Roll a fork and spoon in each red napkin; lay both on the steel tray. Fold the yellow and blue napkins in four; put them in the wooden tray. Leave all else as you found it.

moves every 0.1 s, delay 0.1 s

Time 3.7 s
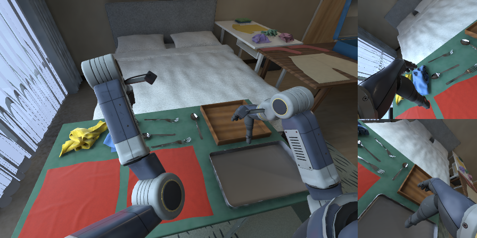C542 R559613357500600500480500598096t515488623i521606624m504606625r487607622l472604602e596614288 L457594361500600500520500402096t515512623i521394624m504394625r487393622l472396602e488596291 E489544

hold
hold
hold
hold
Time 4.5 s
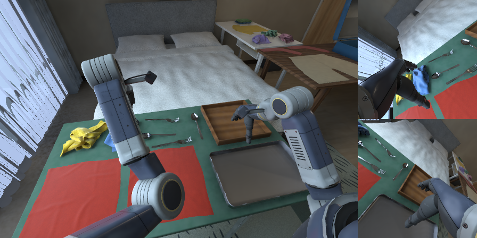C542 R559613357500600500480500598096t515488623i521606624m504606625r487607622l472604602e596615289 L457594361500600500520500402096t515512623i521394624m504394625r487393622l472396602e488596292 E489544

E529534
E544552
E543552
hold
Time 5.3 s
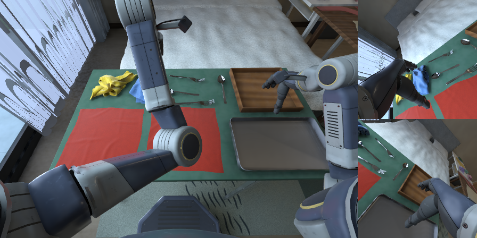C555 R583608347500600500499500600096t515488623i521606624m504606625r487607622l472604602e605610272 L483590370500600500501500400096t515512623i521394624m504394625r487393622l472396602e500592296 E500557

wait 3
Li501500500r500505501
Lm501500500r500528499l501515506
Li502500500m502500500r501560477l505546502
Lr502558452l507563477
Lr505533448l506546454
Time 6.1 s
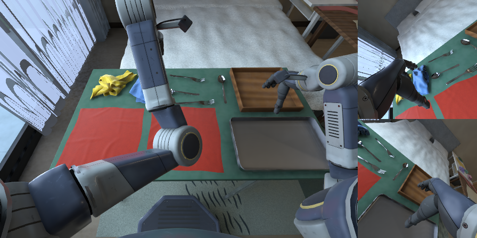C555 R583608347500600500499500600096t515488623i521606624m504606625r487607622l472604602e605610272 L483590370500600500501500400096t515512623i523395624m506394625r488453599l475444603e500592296 E500557

Lr502507469l503517460
Ll501501481
Lr500500497l500499494
L500503502t500494501i501510501m500507500l501500496
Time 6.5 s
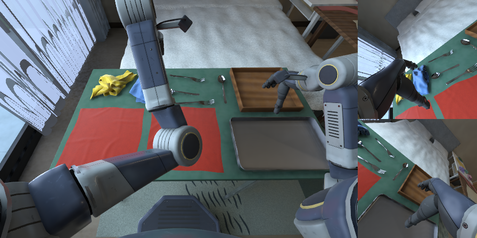C555 R583608347500600500499500600096t515488623i521606624m504606625r487607622l472604602e605610272 L483590370500600500501500400096t515512623i523394624m506394625r490460567l478462563e500592296 E500557

L503506503t500488501i501515501m500512500
L508511503t500488501i500513500m500512500
L512516504t500487500i500511500m500512500
L515520505t500488500i500512500m500512500
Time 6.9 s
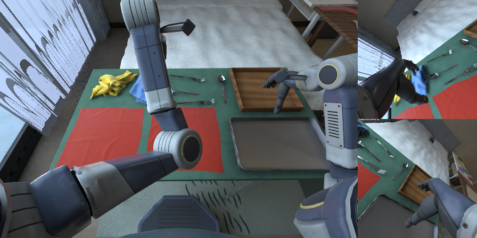C555 R583608347500600500499500600096t515488623i521606624m504606625r487607622l472604602e606610272 L486594371500600500501500400074t515498624i524411625m506408625r490460566l479461560e500594294 E500557

L518523506t500487500i500513500m500512500
L520525506t500488500i500512500m500512500
L521525505t500489500i500512500m500512500
L520525505t500490500i500510500m500512500
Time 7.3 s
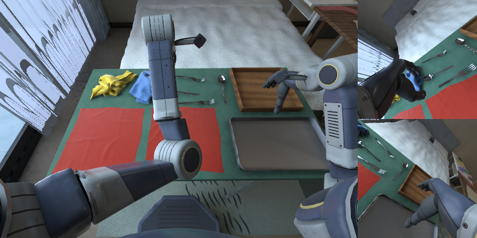C555 R583609347500600500499500600096t515488623i521606624m504606625r487607622l472604602e605610272 L495604372500600500501500400043t515483624i524427625m506424625r490460566l479461560e500599289 E500557

L520526506t500491500i500505500m500507500
L521526506t500496500i500503500m500505500
L521526506500499500500t500497500m500504500e505510479
L520526505i500502500m500501500
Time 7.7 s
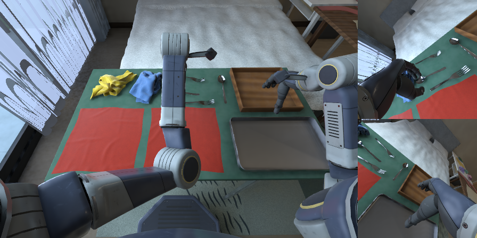C555 R582608347500600500499500600096t515488623i521606624m504606625r487607622l472604602e606610272 L504615374500600500502500400028t515476624i524433625m506432625r490460566l479461560e500602285 E500557

L519528505t501487497i499507498m500506498r500499498l500499498
L516529504t500498500i500501500m500501500r500499500l500499500
L514530503i500498500
L512530503r500500501l500500501
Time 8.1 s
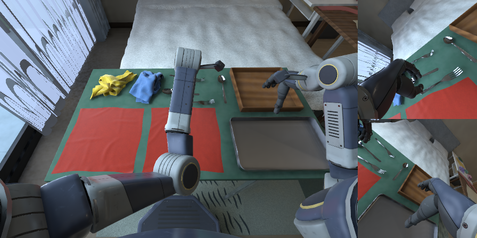C555 R582608347500600500499500600096t515488623i521606624m504606625r487607622l472604602e605610273 L511627374500600500502500400021t515471624i524436625m506435625r490459566l479460559e499606282 E500557

L510528503
L508524503
L506518502
L504513502
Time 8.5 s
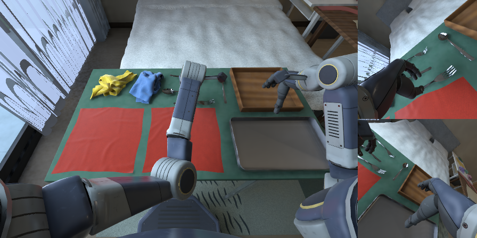C555 R582608347500600500499500600096t515488623i521606624m504606625r487607622l472604602e605610273 L515636375500600500502500400024t515473624i524434625m506434625r490459566l479461560e497609281 E500557

hold
L500503503
hold
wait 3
L500503504
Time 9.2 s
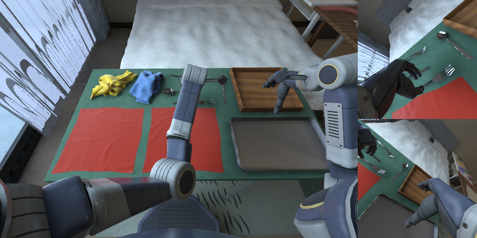C555 R582608347500600500499500600096t515488623i521606624m504606625r487607622l472604602e605610273 L515637375500600500502500400024t515473624i524434625m506434625r490459566l479461560e497609281 E500557

hold
L499503504
hold
hold
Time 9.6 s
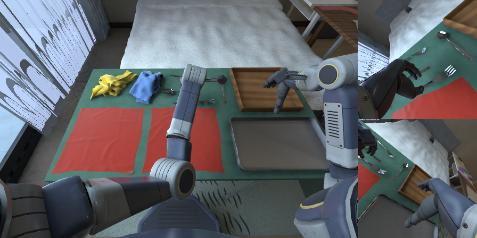C555 R582608347500600500499500600096t515488623i521606624m504606625r487607622l472604602e605610273 L515638375500600500502500400024t515473624i524434625m506434625r490460566l479461560e497609281 E500557

hold
L501504502
L501507502
L501510502
L501512502
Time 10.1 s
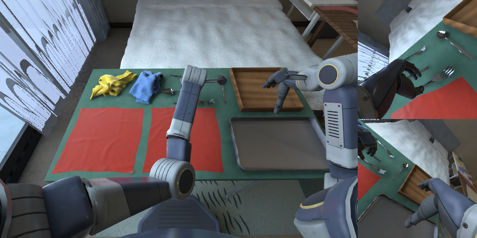C555 R582608347500600500499500600096t515488623i521606624m504606625r487607622l472604602e605610273 L515640375500600500502500400024t515473624i524434625m506434625r490460566l479461560e497609281 E500557

L501514502
L501515502e500508483
L501514502500500499500e501508483
L502512502
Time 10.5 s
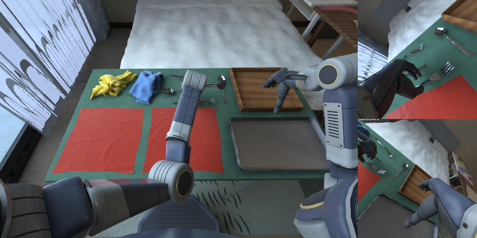C555 R582608347500600500499500600096t515488623i521606624m504606625r487607622l472604602e605610273 L516645375500600500502500400024t515473624i524434625m506434625r490460566l479461560e496610279 E500557

L501510502
L500508502
L500506502
hold
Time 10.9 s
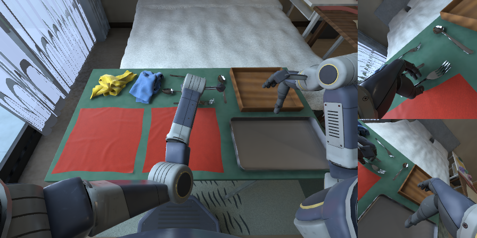C555 R582608347500600500499500600096t515488623i521606624m504606625r487607622l472604602e605610273 L516647375501600500502500400024t515473624i524434625m506434625r490460566l479461560e496611279 E500557

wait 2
Lt500494500i500504500m500505500
hold
Lt500494500i500504500m500505500
Lt500495500i500504500m501505500
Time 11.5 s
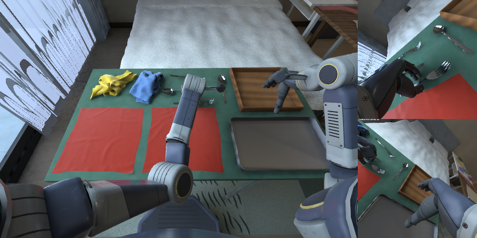C555 R582608347500600500499500600096t515488623i521606624m504606625r487607622l472604602e605610273 L516647375501600500502500400016t515468625i524437625m506438625r490460566l479461560e496611279 E500557

Lt500495500i500504500m501505500
Lt500495500i500504500m500505500
Lt500495500i500504500m500506500
Lt500500499i500504501m500501500
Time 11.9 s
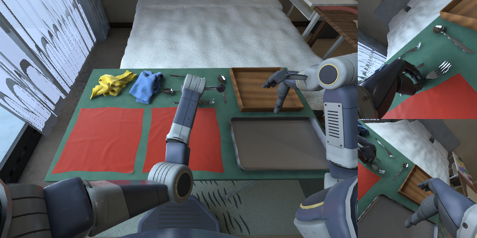C555 R582608347500600500499500600096t515488623i521606624m504606625r487607622l472604602e605610273 L516647375501600500502500400006t515463625i524442625m506444626r490459566l479461560e496611279 E500557

Lt500500499i500505500
Li500506500
Lt500494499i499502499m499505499
Lt501489497i499503498m499506498r500500498l500500498
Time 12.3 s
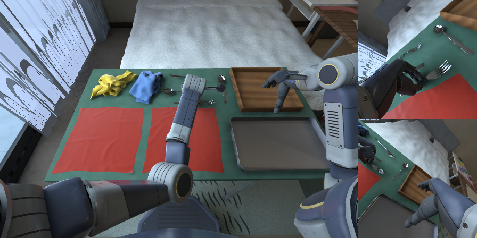C555 R582608347500600500499500600096t515488623i521606624m504606625r487607622l472604602e605610273 L516647375501600500502500400004t515464624i524446626m507444626r490459566l479461560e496611279 E500557

Lt501488497r500500497
Lt501491498l501500497
Lt501493498r500500497
hold
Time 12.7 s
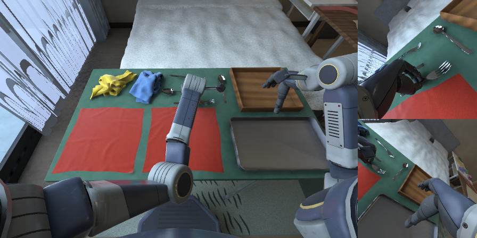C555 R582608347500600500499500600096t515488623i521606624m504606625r487607622l472604602e606610273 L516647375501600500502500400000t515461624i524446625m506447625r490460563l479461557e496611279 E500557

hold
hold
L499502503
L499499503
L499496502t500495499
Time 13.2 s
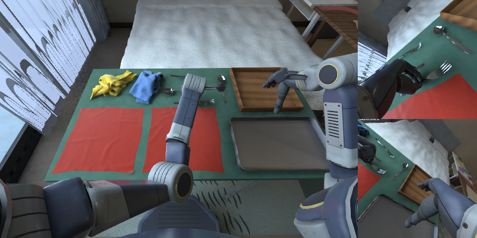C555 R582608347500600500499500600096t515488623i521606624m504606625r487607622l472604602e605610273 L516646375501600500502500400000t515458623i523447625m506448625r490460562l479461556e496611279 E500557

L498492502t500495498i499502499l500499499
L498489502t501494498i499503499m500503499r499499499
L498488501t501493497i499504499m500504498r499499498l500499498
L499493502t501492497
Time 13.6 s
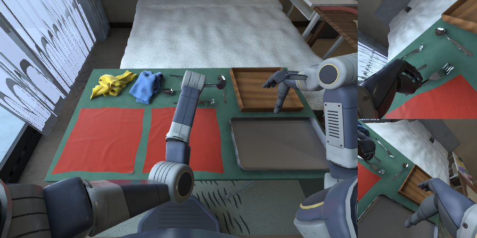C555 R582608347500600500499500600096t515488623i521606624m504606625r487607622l472604602e606610273 L515642375501600500502500400000t515457623i523447625m506449625r490459561l479460555e497610279 E500557

R499501502 Lt501491497i499505499m500504498r500499498
Lt501490497i499505498m500505498l500500499
L500502502t501489496m500505497l500500499
Lt501493497i499503498m500503498
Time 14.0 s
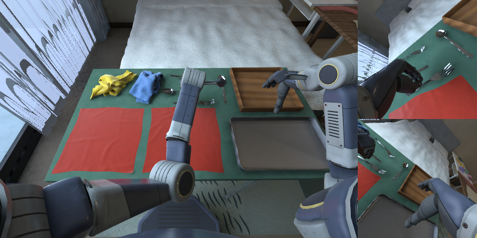C555 R582608347500600500499500600096t515488623i521606624m504606625r487607622l472604602e605610273 L515640374501600500502500400000t516456623i523448625m507450624r490458559l478459553e497610280 E500557

L501502502t500503500i500496500m500495500r500501503l500500502
L502504503t500513501i501489501m500488501r500502504l501502504
L502504503t499514502i501489501m500488501r500501503
L503504503m500491501r500500502l501501504
L504505503i500497500r500500502l500500502
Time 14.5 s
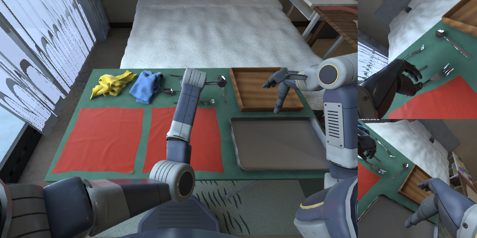C555 R582608347500600500499500600096t515488623i521606624m504606625r487607622l472604602e605610273 L516641375501600500502500400015t515468624i524437626m507438625r490460563l479461557e497610280 E500557

L503505503t500502500r500500502l500500502
L503504503r500500502
L503504503r500500502
L502504503500500501500
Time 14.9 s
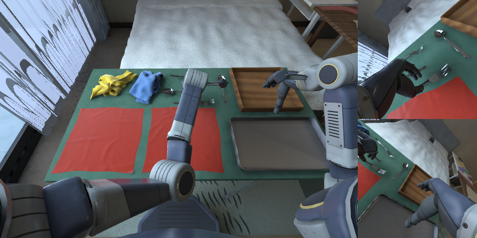C555 R582608347500600500499500600096t515488623i521606624m504606625r487607622l472604602e605610273 L518642375501600500502500400020t515470625i524436626m507435625r490460565l479461559e497609280 E500557

hold
hold
L500503503
L500505503
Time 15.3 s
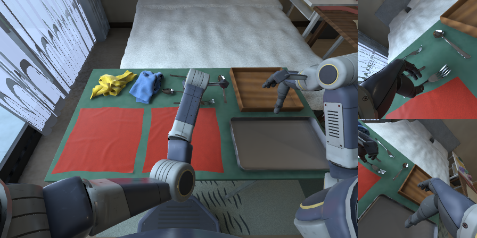C555 R582608347500600500499500600096t515488623i521606624m504606625r487607622l472604602e605610273 L518642375500600500502500400020t515470625i524436626m507435625r490460566l479461560e497609280 E500557

L500507502
L500508502
L500508503
L500508503
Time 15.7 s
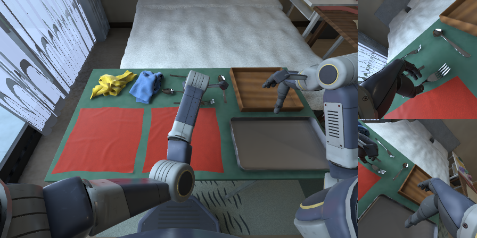C555 R582608347500600500499500600096t515488623i521606624m504606625r487607622l472604602e605610273 L518644375500600500502500400020t515470625i524436626m507435625r490460566l479461560e496610280 E500557

L500508503500499499500
L500506502
L500504502500500500500
hold
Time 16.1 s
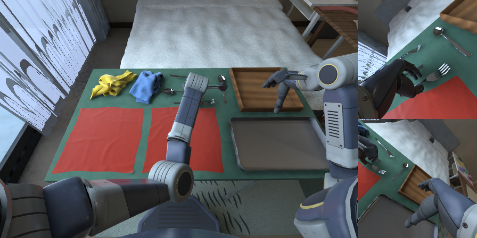C555 R582608347500600500499500600096t515488623i521606624m504606625r487607622l472604602e605610273 L518646375500600500502500400020t515470625i524436626m507435625r490460566l479461560e496611280 E500557

hold
hold
L500503503
hold
L500504502
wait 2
L500503503
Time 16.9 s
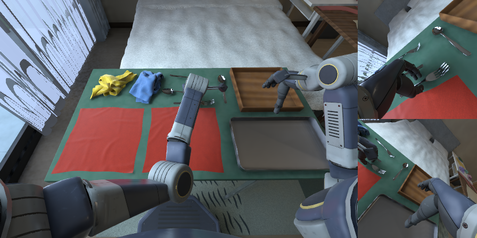C555 R582608347500600500499500600096t515488623i521606624m504606625r487607622l472604602e605610273 L518647375500600500502500400020t515470625i524436626m507435625r490460566l479461560e496611280 E500557

L500504503
hold
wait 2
L500503502
L500504502
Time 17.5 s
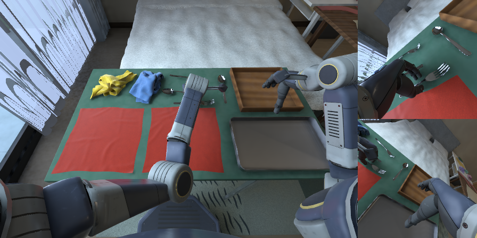C555 R582608347500600500499500600096t515488623i521606624m504606625r487607622l472604602e605610273 L518647375500600500502500400020t515470625i524436626m507435625r490460566l479461560e496611280 E500557

L500505503
L500505503
L500504503
L500504502
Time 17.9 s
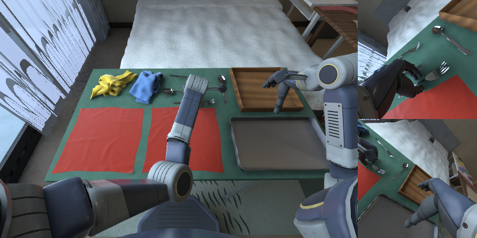C555 R582608347500600500499500600096t515488623i521606624m504606625r487607622l472604602e605610273 L518648375500600500502500400020t515471625i524436626m507435625r490460566l479461560e495611280 E500557

L500505502
hold
R499502502
L500506503
hold
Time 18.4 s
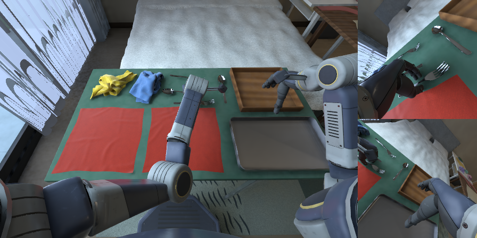C555 R582609347500600500499500600096t515488623i521606624m504606625r487607622l472604602e605610273 L518648375501600500502500400020t515471624i524436626m507435625r490460566l479461560e495611280 E500557

L500505502
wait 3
L500504502
Lt501501500
hold
hold
Lt500496500i500505500m500505500
hold
Lt500495500i500506500m500505500
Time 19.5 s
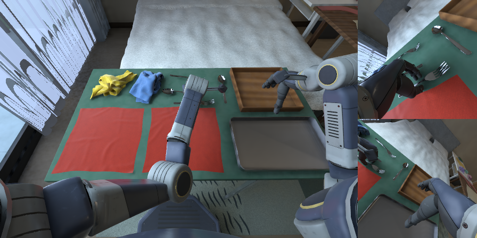C555 R582608347500600500499500600096t515488623i521606624m504606625r487607622l472604602e605610273 L518648375500600500502500400015t515469624i524439626m507439625r490460566l479461560e495611280 E500557

Lt500495500i500506500m500506500
Lt500495500i500506500m500505500
Lt500494500i500506500m500506500
Lt500494500i500505500m500506500
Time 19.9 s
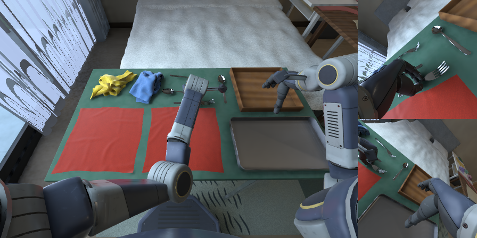C555 R582608347500600500499500600096t515488623i521606624m504606625r487607622l472604602e605610273 L518648375500600500502500400005t515466625i524446626m507445626r490460566l479461560e495611280 E500557

Lt501496499i499502499m500502499
Lt501490496i498504497m499503497r500500498l500500499
Lt502485494i498506497m499505496r500500497l501500497
L500504502t502484494
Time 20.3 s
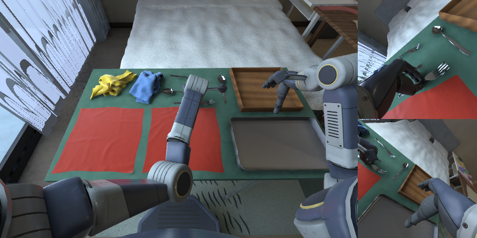C555 R582609347500600500499500600096t515488623i521606624m504606625r487607622l472604602e605610273 L518648375500600500502500400003t515464624i524447625m506446625r490460564l479461558e495611280 E500557

Li499507498m499506497r500500497l501499497
Lt501486495i498507497r500500497l501499497
hold
Lm500507497r500500497l500500498
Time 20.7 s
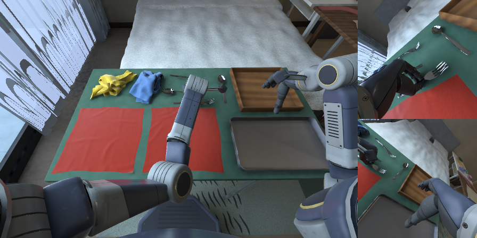C555 R582608347500600500499500600096t515488623i521606624m504606625r487607622l472604602e605610273 L518648375500600500502500400002t515463624i523447625m506446625r490460561l479460555e495611280 E500557

hold
Lr500499497l500500498
hold
hold
L500498502r499499498l500499499
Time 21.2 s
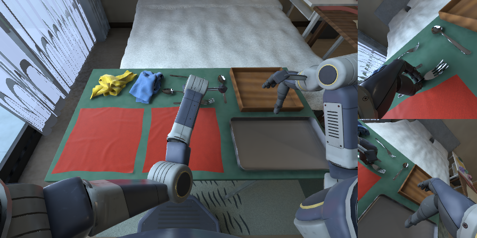C555 R582608347500600500499500600096t515488623i521606624m504606625r487607622l472604602e605610273 L518648375500600500502500400002t515463624i523447625m506446625r490459558l479460552e495611280 E500557

L499494503
L500491503
L500491502r500498499l500499499
L500491502
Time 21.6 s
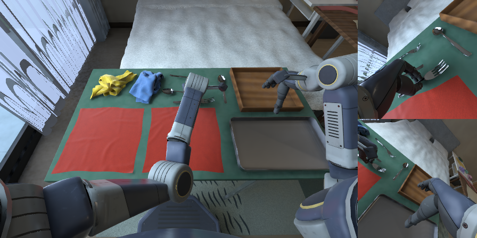C555 R582608346500600500499500600096t515488623i521606624m504606625r487607622l472604602e605610272 L518645375500600500502500400002t515463624i523447625m506446625r490458556l478459551e496610280 E500557

L499492502
L499496502
L500500503
hold
